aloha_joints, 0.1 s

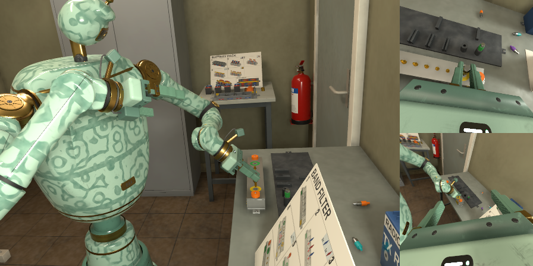R joints 64 46 -34 134 -108 69 -42, 377 -51 1277, 24 90 -36, 90 -8 42, 110. L joints 33 50 -60 127 38 -114 -55, 445 280 943, 67 32 -67, 43 -90 0, 15. Torso joints 390. Camera 879 -628 1469, -54 77 -34, 83 54 -10
[0.568, 0.881, -1.042, 2.225, 0.663, -1.981, -0.953, 0.14, 1.109, 0.806, -0.592, 2.341, -1.876, 1.205, -0.727, 1.00, 0.390]

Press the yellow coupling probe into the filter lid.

[0.567, 0.891, -1.049, 2.236, 0.658, -1.969, -0.962, 0.00, 1.109, 0.806, -0.592, 2.341, -1.876, 1.205, -0.727, 1.00, 0.390]
